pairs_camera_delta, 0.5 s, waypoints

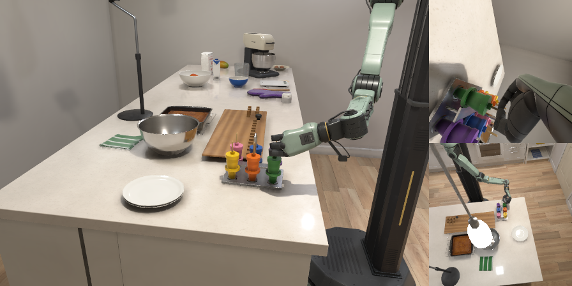R 199 19 1136, -52 9 85, -81 26 -53, 0, tips 22 46 129, 25 64 131, 8 54 76, -14 52 67. Base. Camera 588, 0 -92 -38

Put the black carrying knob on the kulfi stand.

position x=-1 y=+2 z=+1 rotation rx=+0.1 ry=+0.0 rz=-0.2 grip=+3 thumb thumb_x=+1 thumb_y=-7 thumb_z=+0 index index_x=-1 index_y=+9 index_z=+0 middle middle_x=+0 middle_y=-1 middle_z=+7 ring ring_x=+0 ring_y=-2 ring_z=+6 | base forward=+0 left=+0 turn_left=+0.0
